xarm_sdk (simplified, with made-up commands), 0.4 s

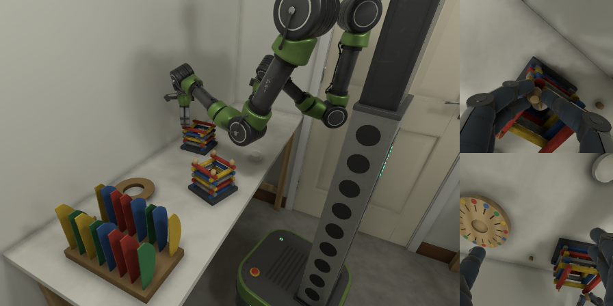R 411 -96 972, 30 0 -95, -45 88 -14, 125, tips 0 -72 145, 12 71 146, -12 70 146. L 599 141 913, 0 0 -100, 70 -71 0, 9, tips 0 14 146, 12 -11 147, -12 -13 147. Base. Camera -204 877 1381, 52 -70 -50, -78 -62 5
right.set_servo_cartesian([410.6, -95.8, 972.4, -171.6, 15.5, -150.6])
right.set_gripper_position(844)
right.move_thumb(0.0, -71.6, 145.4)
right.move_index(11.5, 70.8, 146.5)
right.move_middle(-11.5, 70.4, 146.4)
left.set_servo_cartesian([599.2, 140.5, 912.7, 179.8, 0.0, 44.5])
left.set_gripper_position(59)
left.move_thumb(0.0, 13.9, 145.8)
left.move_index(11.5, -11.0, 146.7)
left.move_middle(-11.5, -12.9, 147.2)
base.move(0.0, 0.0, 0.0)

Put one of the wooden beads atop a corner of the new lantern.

right.move_thumb(0.0, -72.0, 145.5)
right.move_index(11.5, 70.4, 146.2)
right.move_middle(-11.5, 70.5, 146.3)
left.set_servo_cartesian([598.6, 140.2, 912.1, 179.8, 0.0, 44.5])
left.set_gripper_position(48)
left.move_thumb(0.0, 13.9, 146.7)
left.move_index(11.5, -11.0, 147.7)
left.move_middle(-11.5, -11.9, 147.2)
base.move(0.1, 0.0, 0.0)
